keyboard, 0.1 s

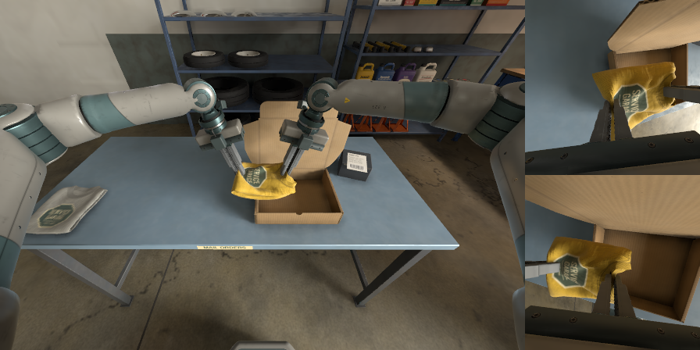R 76 419 479, -28 96 0, 96 28 0, 7. L -77 418 480, 31 95 0, 95 -31 -1, 7. Base. Head 0 42. Camera 576, 0 67 74, 100 0 0

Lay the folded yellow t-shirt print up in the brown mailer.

L> x1 B 0 -23 0.0
